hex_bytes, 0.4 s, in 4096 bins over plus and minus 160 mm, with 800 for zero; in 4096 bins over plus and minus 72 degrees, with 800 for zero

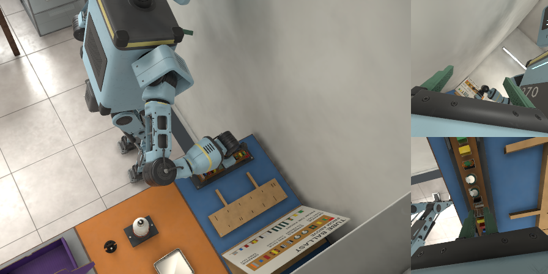R 264 1599 691, 1 100 0, 53 0 -85, 19. L 74 1434 1255, 70 -49 -52, -71 -54 -45, 110. Base. Camera 2464, 11 88 45, 99 -13 0

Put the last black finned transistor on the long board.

80980585F800800800FF9800800800800800800000800800800
